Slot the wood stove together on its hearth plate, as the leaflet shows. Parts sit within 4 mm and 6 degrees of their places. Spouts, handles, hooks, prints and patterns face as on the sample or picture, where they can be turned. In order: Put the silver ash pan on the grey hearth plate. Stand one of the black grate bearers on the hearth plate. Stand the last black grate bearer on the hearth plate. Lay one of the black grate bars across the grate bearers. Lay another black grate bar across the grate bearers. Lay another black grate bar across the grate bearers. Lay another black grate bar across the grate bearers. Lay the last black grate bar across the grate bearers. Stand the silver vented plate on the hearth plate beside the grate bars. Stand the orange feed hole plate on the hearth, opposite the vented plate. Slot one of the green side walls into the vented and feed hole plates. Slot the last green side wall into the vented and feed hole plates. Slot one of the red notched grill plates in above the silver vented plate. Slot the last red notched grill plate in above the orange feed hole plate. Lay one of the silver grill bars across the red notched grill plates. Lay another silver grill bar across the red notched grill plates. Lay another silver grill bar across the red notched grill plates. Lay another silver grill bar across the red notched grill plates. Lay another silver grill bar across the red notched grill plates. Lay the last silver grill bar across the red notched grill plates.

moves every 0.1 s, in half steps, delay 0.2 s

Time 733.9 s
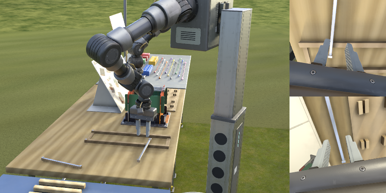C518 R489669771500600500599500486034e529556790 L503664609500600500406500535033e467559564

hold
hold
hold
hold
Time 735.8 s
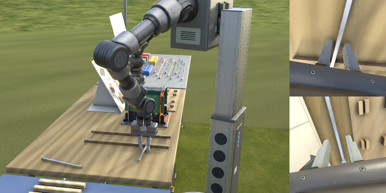C518 R489669771500600499599500486034e529556790 L504678603502600507404500527024e474563560

hold
hold
hold
hold
hold
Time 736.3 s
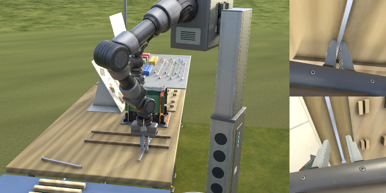C518 R489669771500600500599500486034e529556790 L504678603502600507404500527008e474563559

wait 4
L498498500
hold
hold
hold
L502482500
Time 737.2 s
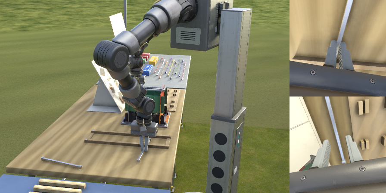C518 R489669771500600500599500486034e529556790 L504678603502600507404500527007e474563559

L500464502500502500500
L489448519500510500500e486468497
L476444541500518500500e473472513
L466444566500528500500e458482536
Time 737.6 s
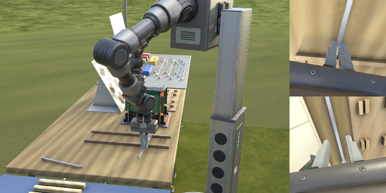C518 R489669771500600500599500486034e529556790 L504673603502600507404500528007e474561558

L458448580500534500500e447492557
L457452586500538500500e438496575
L459454588500538500500e435494590
L465454588498538500500
